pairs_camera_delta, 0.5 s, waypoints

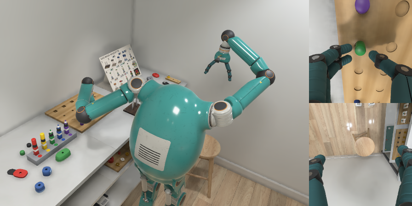R 379 -169 1539, -10 83 55, -85 -36 39, 126, tips 0 -75 146, 12 74 147, -12 74 147. L -440 68 1746, -9 83 54, -86 -34 38, 30, tips 0 24 145, 12 -23 146, -12 -23 147. Base. Camera 1896, 9 -83 -55

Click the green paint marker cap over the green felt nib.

R: position x=+0 y=+0 z=+0 | L: position x=-4 y=+18 z=+12 grip=+1 thumb thumb_x=+0 thumb_y=+0 thumb_z=+0 index index_x=+0 index_y=-1 index_z=+0 middle middle_x=+0 middle_y=+0 middle_z=-1 | base forward=+0 left=+0 turn_left=+0.0
